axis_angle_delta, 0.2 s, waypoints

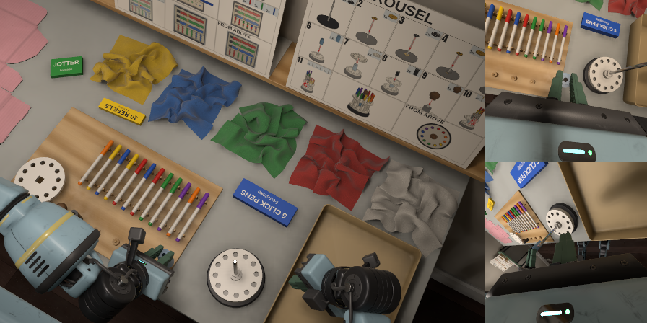R 625 -159 170, -10 51 -86, -11 -86 -50, 0. L 510 89 138, 60 9 -79, 15 -99 0, 15. Base. Camera 406 -198 1163, 33 26 -91, 62 -79 0

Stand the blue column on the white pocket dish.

right position: 0.0 0.0 0.0; gripper: 0.0
left position: 3.5 -6.5 7.4; rotation: -0.33 -0.31 -0.89 0.9; gripper: 0.7
base: 0.0 0.0 0.0
